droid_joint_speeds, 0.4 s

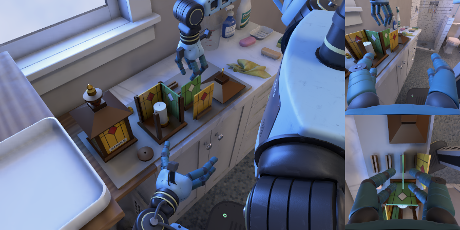R joints 109 67 -112 126 91 -86 -97, 383 -260 180, -1 -9 -100, -90 43 -3, 26, tips 19 -21 131, 19 21 131, -19 21 131, -19 -21 131. L joints -26 4 5 131 -97 95 -166, 274 54 151, -1 -97 -24, -100 1 0, 112, tips 19 66 131, 19 -66 131, -19 -66 131, -19 66 131. Torso joints 791. Base. Camera 152 367 700, 30 -59 -74, -92 -40 -6

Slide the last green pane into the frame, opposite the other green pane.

[-0.07, -0.01, -0.04, 0.00, -0.07, 0.07, 0.03, 0.84, 0.000, 0.015, 0.000, 0.000, -0.010, 0.000, 0.000, -0.013, 0.000, 0.000, 0.013, 0.000, 0.00, 0.00, 0.00, 0.00, 0.00, 0.00, 0.00, 0.00, 0.000, 0.000, 0.000, 0.000, 0.000, 0.000, 0.000, 0.000, 0.000, 0.000, 0.000, 0.000, 0.000, 0.000, 0.000, 0.000]
